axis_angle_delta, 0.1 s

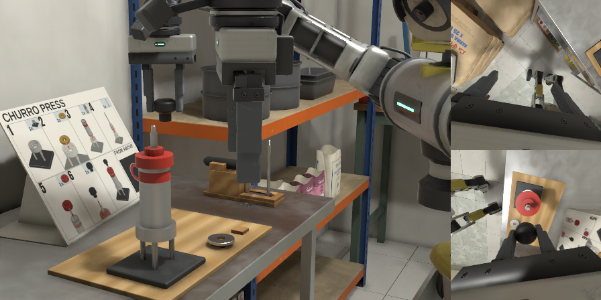R 485 -165 1103, -2 0 -100, 99 -14 -2, 40. L 390 334 1134, 0 0 -100, 0 -100 0, 110. Base. Camera 440 917 1275, -6 -97 -23, -100 6 0

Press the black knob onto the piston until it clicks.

right position: 1.5 3.0 1.6; rotation: 0.06 -0.95 -0.30 0.2; gripper: 3.0
left position: 0.0 0.0 0.0; rotation: -0.95 0.31 -0.01 0.1
base: 0.0 0.0 0.0
